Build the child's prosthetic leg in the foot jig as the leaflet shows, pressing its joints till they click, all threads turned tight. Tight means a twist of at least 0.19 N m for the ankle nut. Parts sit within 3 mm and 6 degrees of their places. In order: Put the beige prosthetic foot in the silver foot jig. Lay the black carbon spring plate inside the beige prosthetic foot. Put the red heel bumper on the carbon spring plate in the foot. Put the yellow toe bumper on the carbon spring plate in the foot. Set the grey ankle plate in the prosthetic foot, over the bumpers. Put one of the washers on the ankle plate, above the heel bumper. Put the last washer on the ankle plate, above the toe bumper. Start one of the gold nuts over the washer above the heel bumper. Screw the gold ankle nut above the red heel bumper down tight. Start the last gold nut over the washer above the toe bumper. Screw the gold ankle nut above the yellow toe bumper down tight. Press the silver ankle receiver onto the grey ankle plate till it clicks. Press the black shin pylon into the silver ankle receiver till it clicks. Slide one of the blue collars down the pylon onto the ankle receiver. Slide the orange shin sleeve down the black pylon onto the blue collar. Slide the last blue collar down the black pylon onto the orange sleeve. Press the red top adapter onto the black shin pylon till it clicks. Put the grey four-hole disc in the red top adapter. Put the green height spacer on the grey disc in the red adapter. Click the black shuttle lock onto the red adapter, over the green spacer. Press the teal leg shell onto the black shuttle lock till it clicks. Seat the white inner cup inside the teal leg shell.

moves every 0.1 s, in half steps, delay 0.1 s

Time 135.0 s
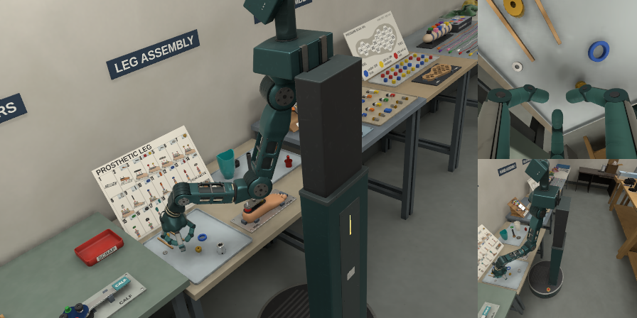C530 R414771562508600498596492474030t500477637i521512636m480512636e490720575

Rt500497500i502501500m498501500
Rt500491500i507504500m493504500
Rt500489504i511506506m489506506
Rt500486512i513507513m487508513
Rt500483515i514508514m485509514
Rt500482510i512507508m488507508
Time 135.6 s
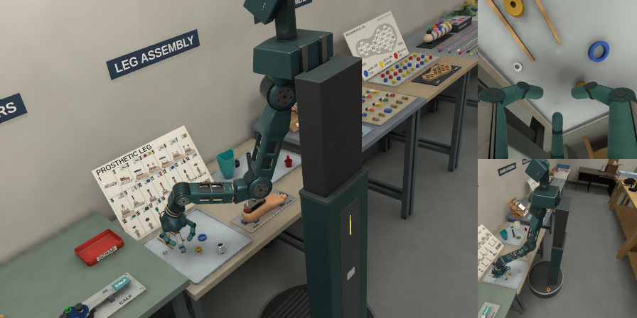C530 R414771562508600498596492474060t500462645i533519646m467519646e490720575

Rt500482504i515509504m485508504
Rt500482501i515509501m485508501
Rt500482500i518511501m482511501
Rt500483500i517510501m483510501
Rt500483500i517510500m483510500
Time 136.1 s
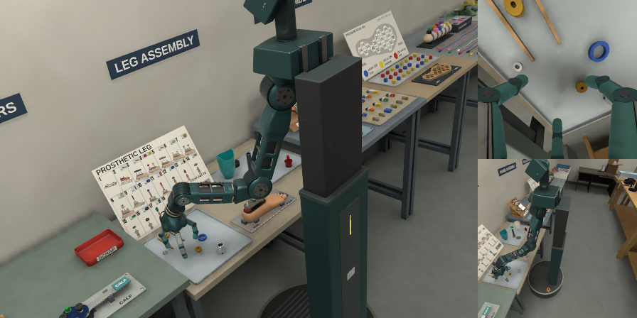C530 R414771562508600498596492474116t500432653i557533653m443533653e490720575

R500506500t500487500i509505501m491505501
R500516503i506503500m494503500
R500524503499502498500t500497500i504502500m496502500
R501526502
R500522500500500500500t500499500
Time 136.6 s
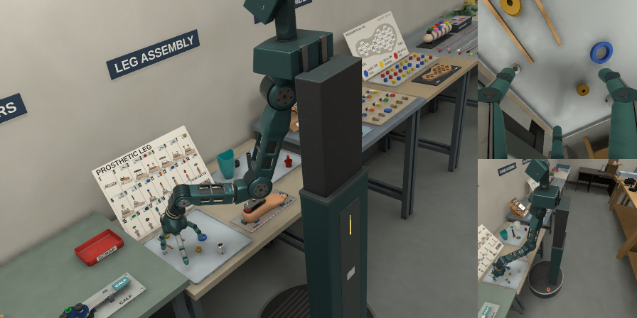C530 R414774563509600497596491473148t500416653i572542653m428542653e490720576

R500518500
R500512500
hold
hold
Rt500502500
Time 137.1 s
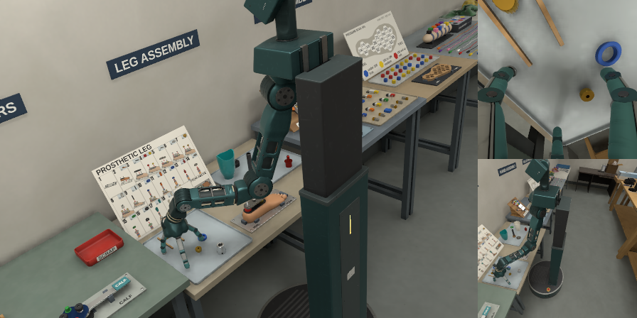C530 R414777563508600498596492473148t500414652i573542653m427542653e490720576

hold
R506504498t500502500
R515504496t500503501
R521502494
R524502495
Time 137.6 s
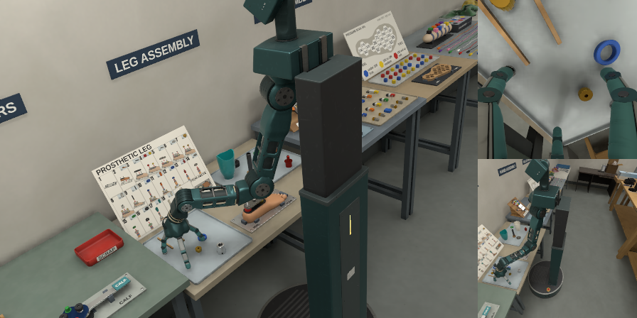C530 R416777562507600498596492473148t500414652i573542653m427542653e492721576

R525502493
R525504493t500503501
R521500494
R516494495t500504502
R510486497
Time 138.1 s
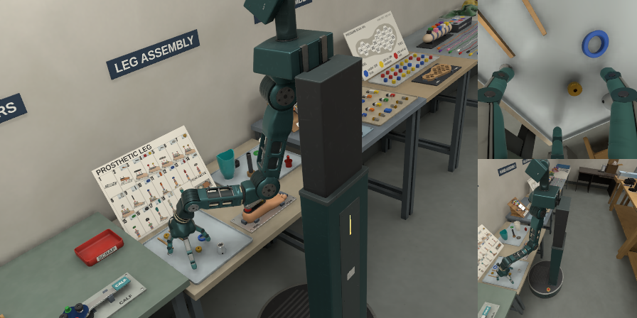C530 R421777561508600498596492473148t500417653i573542653m427542653e497722576

R504478499t500501500
R500480500t500505499i495497500m505497500
R496490501t500510499i490494500m510494500
R494498502t500510499i491495499m509495499
R494500502t500508499i491495499m509495499
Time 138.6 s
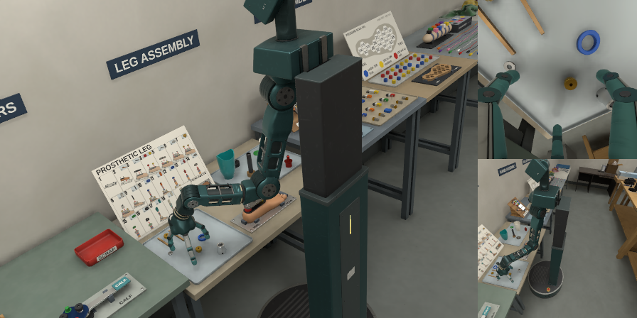C530 R421773561509600497596491473130t500428653i564537653m436537653e496722576

R494500502501500502500t500505500i491495500m509495500
R496500501t500504500i489494500m511494500
R496500501t500505500i489494500m511494500
R493500500t500507500i490494500m510494500
R491502502t500508500i490494500m510494500
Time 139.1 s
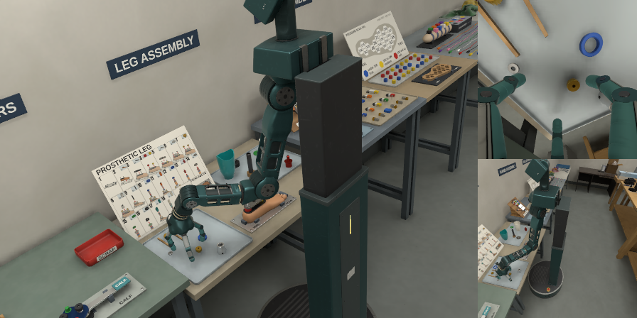C530 R420773561508600498596492473101t500437652i549528652m451528652e495722576

R492502503t500508500i489494500m511494500
R492500503500500503500t500508500i490494496m510494496
R491500502t500508500i490494491m510494491
R492500503t500509500i490494487m510494487
R490500503t500511497i489494488m510494488
